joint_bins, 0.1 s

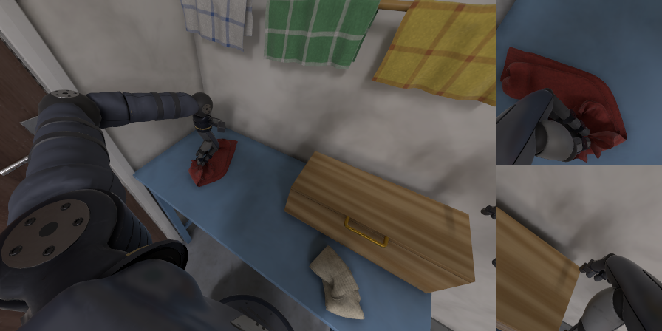R joints 68 64 -54 125 -119 87 -126, 499 -259 233, 0 0 -100, 100 0 0, 96, tips 15 -12 123, 21 106 124, 4 106 125, -13 107 122, -28 104 102. L joints 89 73 -107 89 91 -78 5, 415 473 60, -67 12 -73, -72 13 68, 0, tips 14 -36 125, 19 -50 125, 4 -49 126, -13 -47 122, -28 -49 109. Torso joints 636. Base. Head 35 48. Camera 115 46 586, 55 38 -74, 57 -82 0

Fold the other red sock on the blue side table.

127 128 128 128 127 128 128 255 128 128 128 128 128 128 128 128 128 128 128 128 128 128 128 125 122 127 120 131 126 127 0 128 128 128 128 128 128 128 128 128 128 128 128 128 128 128 129 128 128 128 128 128
